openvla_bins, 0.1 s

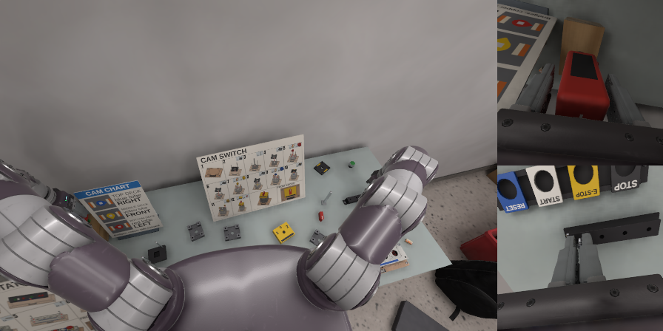R 534 118 940, 1 57 82, -97 20 -13, 8. L -615 174 752, 0 57 82, -96 22 -15, 64. Base. Camera 891, 0 -57 -82

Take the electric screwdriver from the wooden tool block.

128 128 128 128 128 128 0 128 128 128 128 128 128 66 128 128 128
